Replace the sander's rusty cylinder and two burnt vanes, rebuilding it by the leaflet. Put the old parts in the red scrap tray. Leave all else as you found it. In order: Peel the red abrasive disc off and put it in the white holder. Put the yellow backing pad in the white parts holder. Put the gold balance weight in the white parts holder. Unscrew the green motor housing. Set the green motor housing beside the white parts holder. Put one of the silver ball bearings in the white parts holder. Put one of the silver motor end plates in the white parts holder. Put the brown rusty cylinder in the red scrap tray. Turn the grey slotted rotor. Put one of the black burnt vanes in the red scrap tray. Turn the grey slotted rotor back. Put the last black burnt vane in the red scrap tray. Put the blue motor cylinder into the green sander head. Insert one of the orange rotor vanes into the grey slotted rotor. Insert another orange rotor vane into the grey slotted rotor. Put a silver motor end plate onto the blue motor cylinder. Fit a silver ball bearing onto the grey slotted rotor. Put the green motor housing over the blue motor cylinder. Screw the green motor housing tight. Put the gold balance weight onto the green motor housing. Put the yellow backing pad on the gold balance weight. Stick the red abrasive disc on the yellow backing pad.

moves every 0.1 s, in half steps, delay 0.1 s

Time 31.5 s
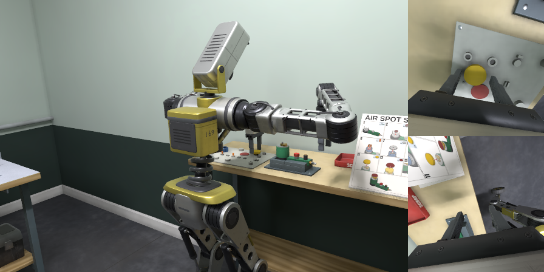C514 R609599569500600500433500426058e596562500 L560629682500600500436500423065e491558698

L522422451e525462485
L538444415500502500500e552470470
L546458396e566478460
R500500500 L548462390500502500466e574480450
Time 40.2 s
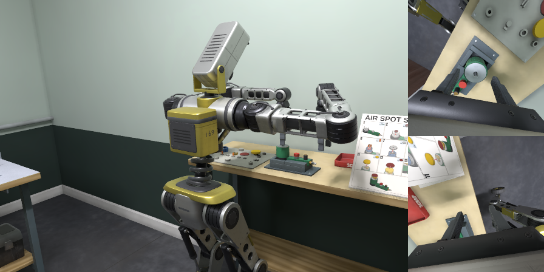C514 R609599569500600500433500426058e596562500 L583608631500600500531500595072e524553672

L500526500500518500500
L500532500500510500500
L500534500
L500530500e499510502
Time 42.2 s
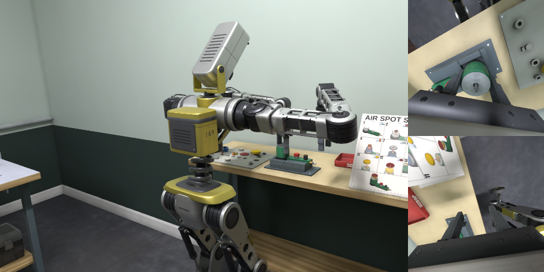C514 R609599569500600500433500426058e596562500 L583619631500600500469500595057e524557672

L502500501500386500500
L502500501501384498500
L502500501500384500500e501494498
L502500501500386500500
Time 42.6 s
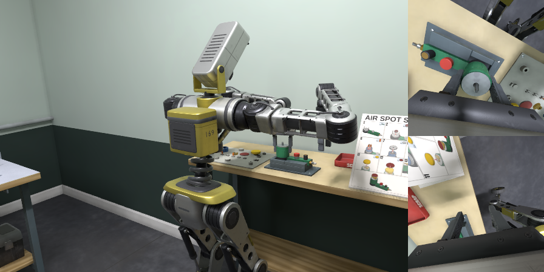C514 R609599569500600500433500426058e596562500 L583619631500600500407500537057e524557672

L502500501500386500500
L500500503500386500500e501490498
L499500502500386500500
L500500500500386500500
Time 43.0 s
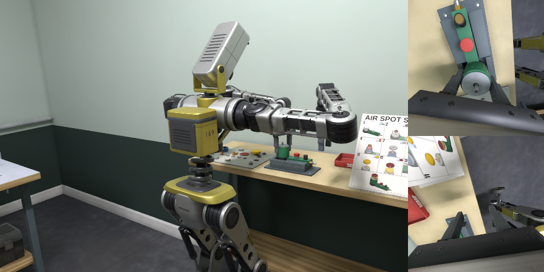C514 R609599569500600500433500426058e596562500 L583619631500600500412500452057e524555672

L500500500500386500500e503494497
L500500500500386500500
L500500500500386500500e498488499
L499500502500384500500
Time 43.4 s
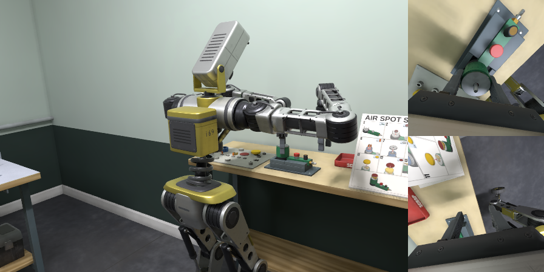C514 R609599569500600500433500426058e596562500 L583619631500600500481500402057e524554672

L500500500500386500500
L500500500500386500500e498488499
L500500500500386500500
L500500500500386500500
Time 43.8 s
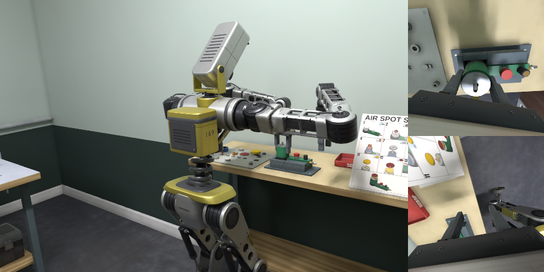C514 R609599569500600500433500426058e596562500 L583618631500600500563500423057e524552671

L500500500500386500500e500488497
L500500500500386500500
L500500500500384500500
L500500500500388500500e498484496
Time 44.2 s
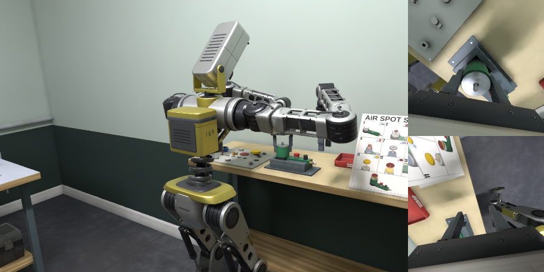C514 R609599569500600500433500426058e596562500 L583618631500600500600500499057e524549670

L500500500500402500500
L500500500500424500510
L500500500500456500500
hold
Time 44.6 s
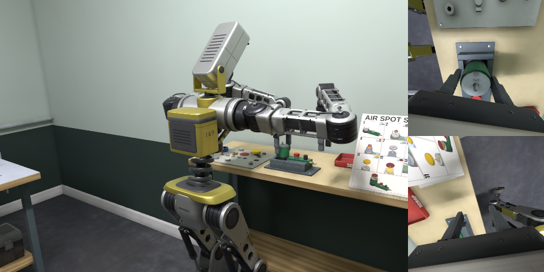C514 R609599569500600500433500426058e596562500 L583618631500600500579500561067e524547670

hold
L500500500500506500500
L500500500500532500500
L500500500500564500500
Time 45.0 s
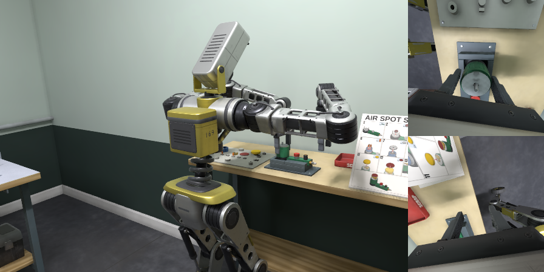C514 R609599569500600500433500426058e596562500 L583618631500600500580500559067e524547669

L500500500500590500500e500508503
L500500500500606500500
L500500500500612500500
L500500500500614500500e500510503
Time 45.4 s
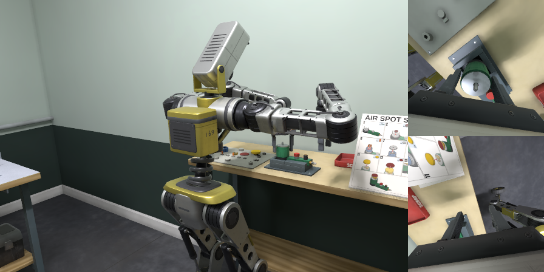C514 R609599569500600500433500426058e596562500 L583618631500600500600500492067e524549670

L500500500500614500500
L500500500500614500500
L500500500500616500500e497504503
L500500500500616500500
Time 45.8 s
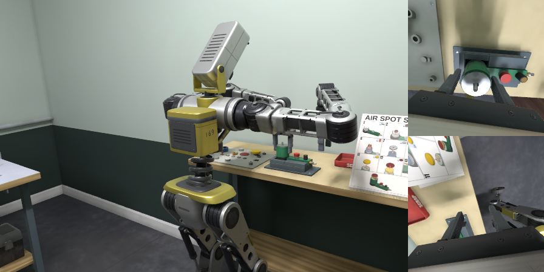C514 R609599569500600500433500426058e596562500 L583618631500600500558500418067e524552671

L500500500500614500500
L500500500500614500500
L502500501500614500500e500504500
L500500500502614501500
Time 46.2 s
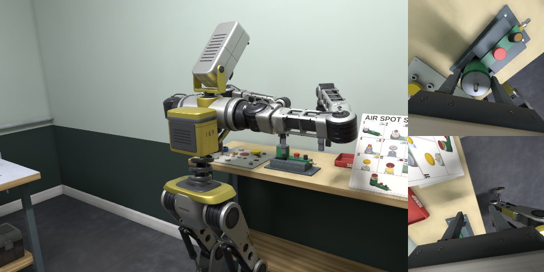C514 R609599569500600500433500426058e596562500 L583618631500600499473500404067e524554672

L500500500500614500500
L500500500500614500500e499502502
L500500500501614498500
L500500500500616500500
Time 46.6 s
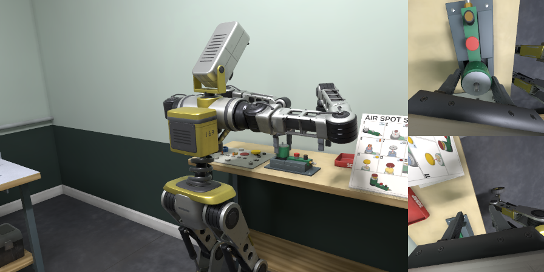C514 R609599569500600500433500426058e596562500 L583618631500600500409500459067e524555672

L500500500500616500500
L500500500500614500500e500502500
L500500500500614500500
L500500500500614500500
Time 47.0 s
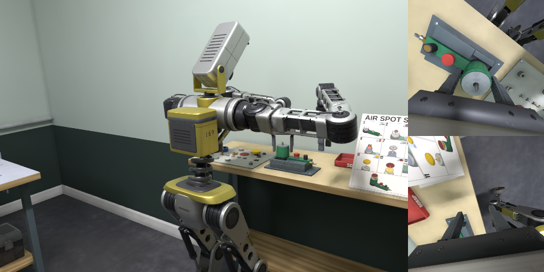C514 R609599569500600500433500426058e596562500 L583618631500600500411500545067e524556672

L500500500500614500500e500504500
L500500500500614500500
L500500500500614500500e501498498
L500502500500612500500
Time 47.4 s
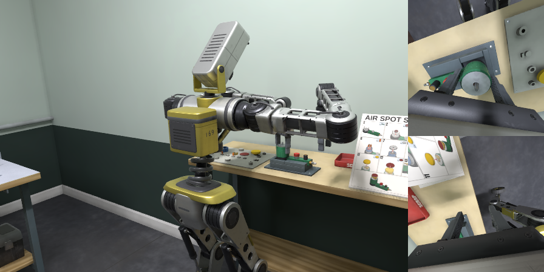C514 R609599569500600500433500426058e596562500 L583618631500600500477500597067e524558672

L500500500500598500500
L500500500500578500481
L500500500500544500500
hold
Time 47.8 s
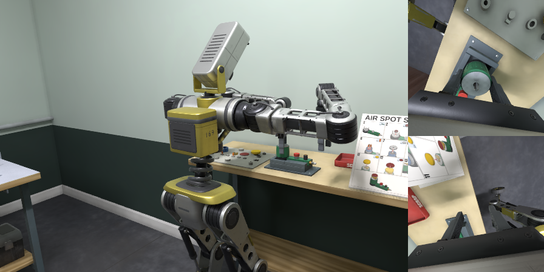C514 R609599569500600500433500426058e596562500 L583618631500600500543500590057e524558672

hold
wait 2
L500500500500468500500e500496500
Re500502500 L500500500500434500500
L500500500500410500500e500496500
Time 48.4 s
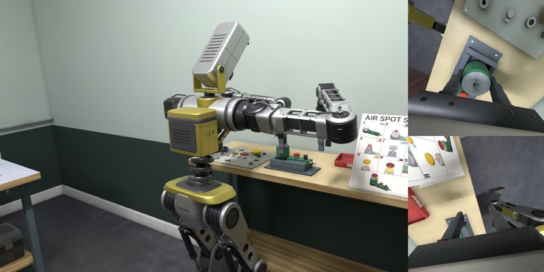C514 R609599569500600500433500426058e596562500 L583618631500600500536500593057e524558672

Re500502500 L500500500500394500500
L500500500500386500500e500494500
Re499506502 L500500500500384500500
L500500500501384498500e500494500
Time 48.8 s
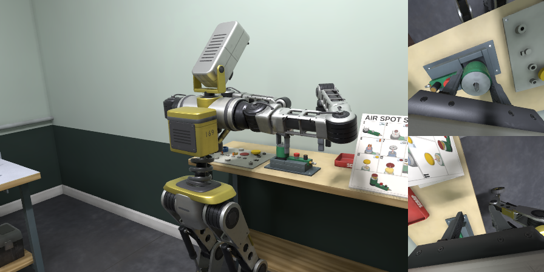C514 R609599569500600500433500426058e596562500 L583618631500600500460500592057e524557672

L500500500500386500500
L500500500500386500500e501492498
L500500500500384500500
L500500500500386500500e501494498
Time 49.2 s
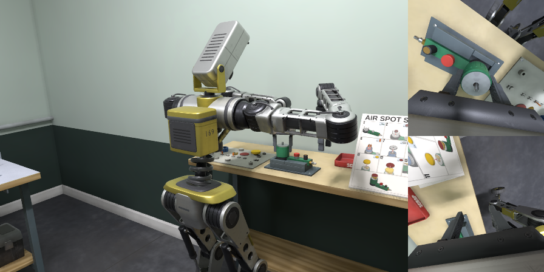C514 R609599569500600500433500426058e596562500 L583618631500600500404500528057e524556672

L500500500500386500500
L500500500500384500500e503492497
L500500500500384500500
L500500500500386500500
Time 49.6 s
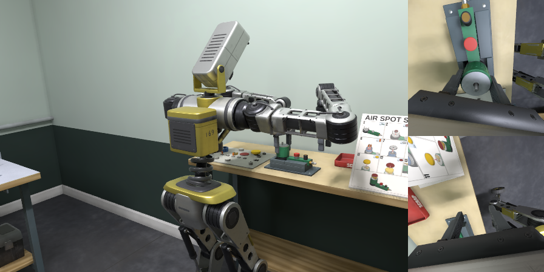C514 R609599569500600500433500426058e596562500 L583618631500600500418500443057e524555672

L500500500500386500500e504490495
L500500500500386500500
L502500501500384500500
L500500500500384500500e500488497
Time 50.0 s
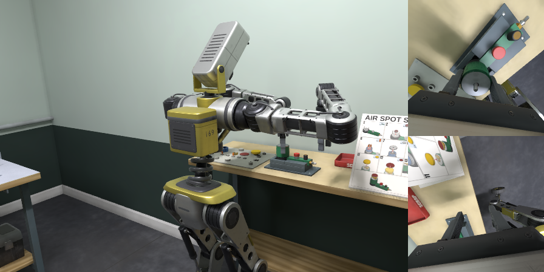C514 R609599569500600500433500426058e596562500 L583618631500600500491500400057e524553672

L500500500500386500500
L500500500500386500500
L500500500500386500500e500488497
L500500500500384500500
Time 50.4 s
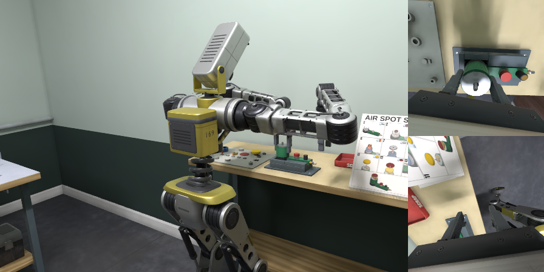C514 R609599569500600500433500426058e596563500 L583618631500600500571500430057e524552671

L500500500500384500500
L500500500500386500500e501488496
L500500500500388500500
L500500500500402500500
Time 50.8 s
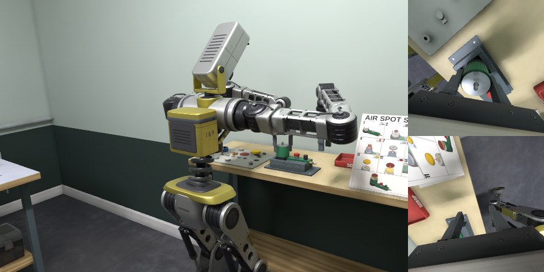C514 R609599569500600500433500426058e596562500 L583618631500600500599500511057e524549670

L500500500500424500510e501490496
L500500500500456500509
hold
hold
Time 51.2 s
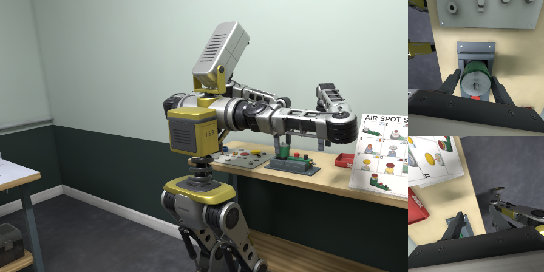C514 R609599569500600500433500426058e596562500 L583618631500600500578500563066e524547669

L502500501500506500500
L500500500500532500500
L500500500500562500500
L499500502500588500500e499508504
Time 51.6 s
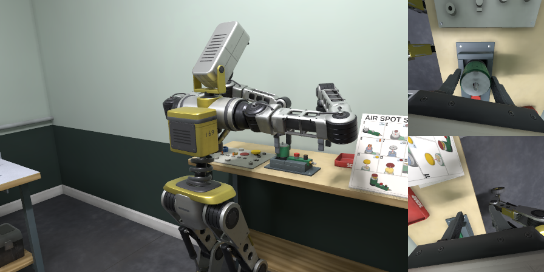C514 R609599569500600500433500426058e596562500 L583618631500600500583500555066e524547670

L500500500500606500500
L500500500500614500500e500510503
L500500500499616502500
L500500500499616502500
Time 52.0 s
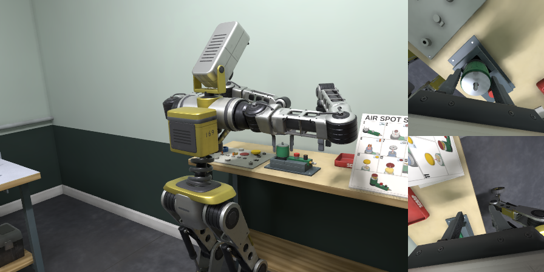C514 R609599569500600500433500426058e596563500 L583618631500600500598500482066e524550671

L500500500500614500500e502510501
L500500500500614500500
L500500500500614500500e497504503
L500500500500614500500
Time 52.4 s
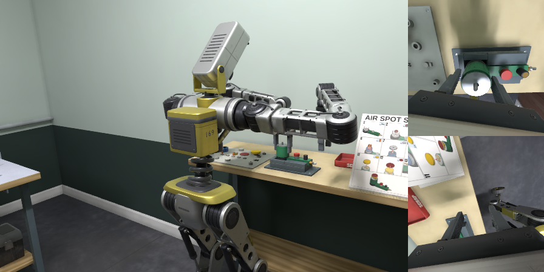C514 R609599569500600500433500426058e596562500 L583618631500600500548500412066e524552671

L500500500500614500500
L500502500500614500500e497506503
L500500500500614500500
L500498500500614500500
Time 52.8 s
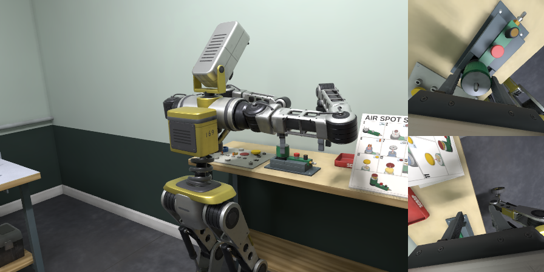C514 R609599569500600500433500426058e596562500 L583618631500600500463500407066e524554672

L500500500500614500500e500502500
L502502501500616500500
L500500500500616500500
L500500500500614500500
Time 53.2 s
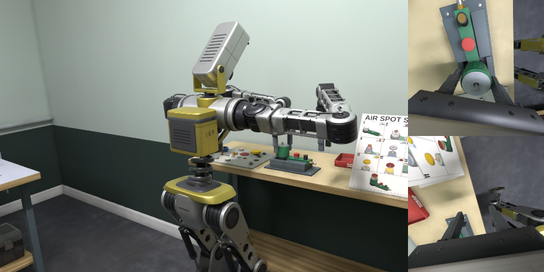C514 R609599569500600500433500426058e596562500 L583618631500600500405500469066e524555672

L500500500500614500500e500502500
L500500500500614500500
L500500500500614500500
L500500500498614499500e497500503
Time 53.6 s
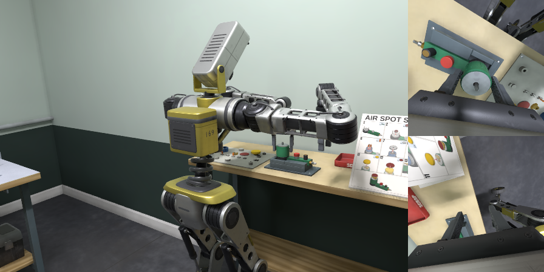C514 R609599569500600500433500426058e596562500 L583618631499600500416500554066e524557672

L500500500498614499500
L500500500501614498500
L500500500500612500500
L500500500500598500500e500500500
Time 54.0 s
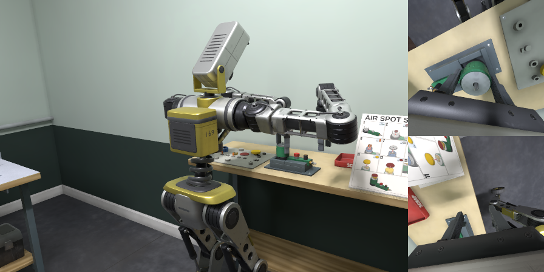C514 R609599569500600500433500426058e596562500 L583618631500600500488500599066e524558672

L500500500500578500482
L500500500500544500500
L500500500500514500500
hold
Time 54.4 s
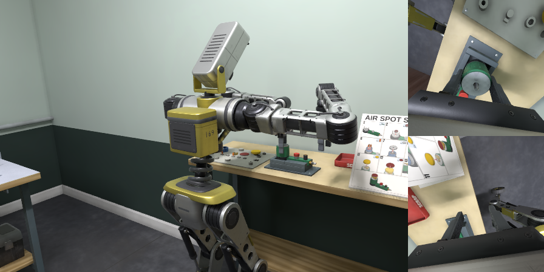C514 R609599569500600500433500426058e596563500 L583618631500600500544500590057e524558672

hold
hold
L500500500500468500500
L500500500500432500500
L500500500500408500500e501494498
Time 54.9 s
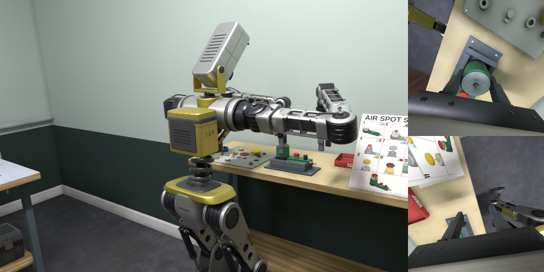C514 R609599569500600500433500426058e596563500 L583618631500600500536500593057e524558672

L502500501500394500500
L502500501500388500500
L500500500500386500500e501494498
L500500500500384500500
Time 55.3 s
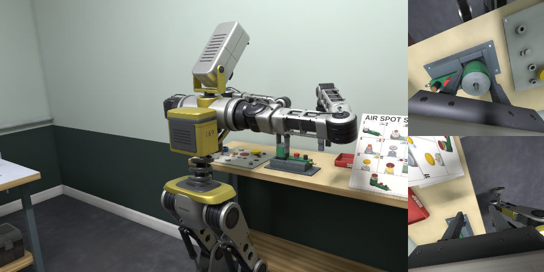C514 R609599569500600500433500426058e596562500 L583618631500600500460500592057e524558672

L500500500500384500500
L502500501500386500500e501494498
L502500501500386500500
L500500500500384500500e501494498
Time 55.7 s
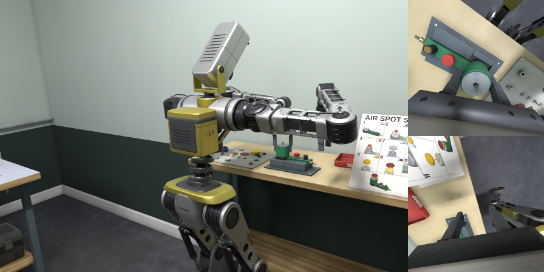C514 R609599569500600500433500426058e596562500 L583618631500600500404500527057e524556672

L500500500500384500500
L500500500500386500500e501494498
L500500500500386500500
L500500500500386500500e503492497
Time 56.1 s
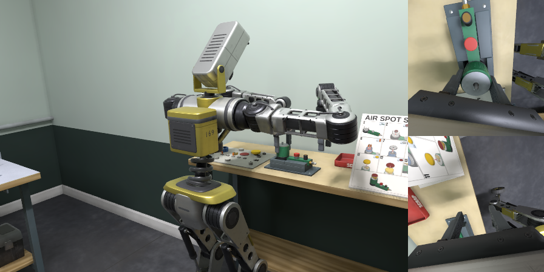C514 R609599569500600500433500426058e596562500 L583618631500600500418500443057e524555672

L500500500500386500500
L500500500500384500500e498488499
L500500500500384500500
L500500500500386500500
